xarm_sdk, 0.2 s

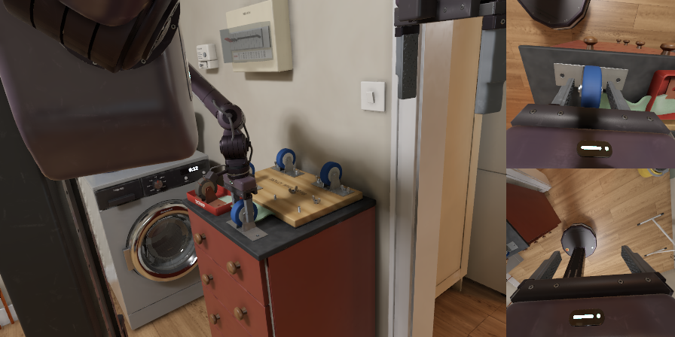R 395 -202 441, 0 0 -100, 0 -100 0, 110. L 251 401 50, 0 0 -100, -33 94 0, 58. Base. Camera 115 -538 513, 18 93 -33, 97 -22 -11
right.set_servo_cartesian([394.8, -202.0, 440.8, 180.0, 0.1, 0.0])
right.set_gripper_position(850)
left.set_servo_cartesian([251.0, 400.6, 50.2, -179.9, 0.1, -160.6])
left.set_gripper_position(445)
base.move(0.0, 0.0, 0.0)

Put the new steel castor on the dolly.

right.set_servo_cartesian([394.7, -201.8, 440.8, 179.9, 0.1, 0.0])
left.set_servo_cartesian([251.6, 400.5, 50.3, -179.9, 0.2, -160.5])
left.set_gripper_position(136)
base.move(0.0, -0.1, 0.0)
